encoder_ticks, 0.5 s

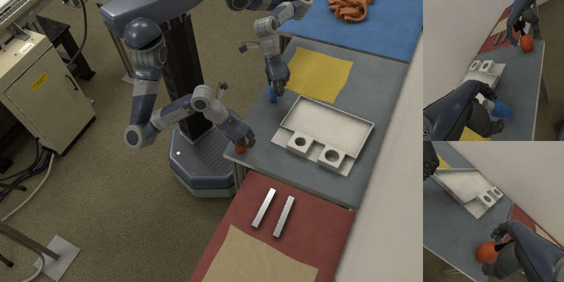R joints 57 44 -77 122 37 -86 22, 432 -137 60, 0 0 -100, 92 39 0, 57, tips 15 12 125, 24 84 125, 6 83 125, -10 40 66, -21 39 60. L joints 62 61 -94 136 39 -82 46, 360 118 71, 0 0 -100, -92 39 0, 47, tips 15 -16 124, 23 -77 126, 6 -78 126, -10 -40 66, -22 -39 60. Torso joints 503. Base. Camera 991 -594 1135, -48 29 -82, 66 74 -13
2701,2547,1170,3431,2469,1066,2293,57,15,12,125,24,84,125,6,83,125,-10,40,66,-21,39,60,2749,2740,978,3596,2492,1111,2572,47,15,-16,124,23,-77,126,6,-78,126,-10,-40,66,-22,-39,60,503,0,0,2048

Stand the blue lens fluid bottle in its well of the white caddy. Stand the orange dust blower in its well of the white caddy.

2700,2547,1171,3428,2468,1067,2292,23,15,19,125,24,70,126,6,73,126,-10,41,66,-21,39,60,2749,2740,979,3596,2493,1110,2572,16,16,-31,123,24,-67,125,6,-67,124,-10,-40,63,-21,-39,58,503,0,0,2048
